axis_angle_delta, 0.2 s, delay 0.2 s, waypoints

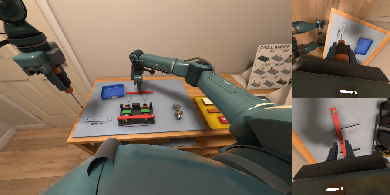R 584 -132 67, 0 0 -100, -97 25 0, 23. L 455 169 277, -1 0 -100, 99 -16 -1, 29. Base. Head -18 47. Camera 105 -25 498, 65 -21 -73, -31 -95 0

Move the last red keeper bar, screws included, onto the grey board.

right position: -5.2 1.9 4.8; rotation: -0.16 -0.95 -0.25 0.2; gripper: 2.6
left position: 0.0 -0.1 0.0; rotation: -0.47 -0.16 0.87 0.1; gripper: 0.0
base: -0.1 0.0 0.0
head: 0.1 0.0
